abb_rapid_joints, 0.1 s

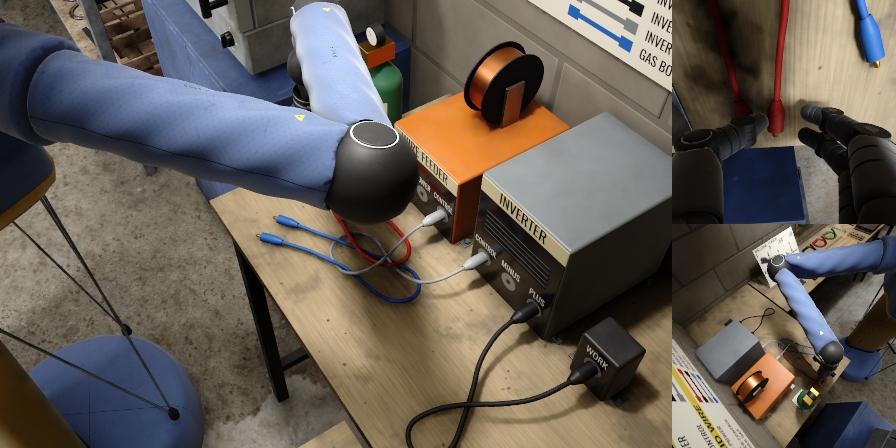R joints 69 75 -82 126 -78 -8 -12, 535 -417 45, 2 12 -99, -88 48 4, 36, tips 0 -30 177, 15 28 178, -15 28 178. Torso joints 773. Base. Camera -212 -1103 1011, 51 42 -75, 59 -81 -6
MoveAbsJ [69.1,74.9,-81.6,125.7,-77.6,-7.7,-12.3], vmax, fine, tool0;
g_MoveTo 35.8;
Set_thumb [0.0,-30.0,176.6];
Set_index [15.2,28.3,177.8];
Set_middle [-15.2,28.5,177.9];
Set_torso [772.8];
Set_base [0.0,0.0,0.0];

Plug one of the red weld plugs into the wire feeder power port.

MoveAbsJ [68.2,74.7,-81.9,124.6,-76.5,-8.4,-13.4], vmax, fine, tool0;
g_MoveTo 36.0;
Set_thumb [0.0,-30.1,176.5];
Set_index [15.2,28.4,177.7];
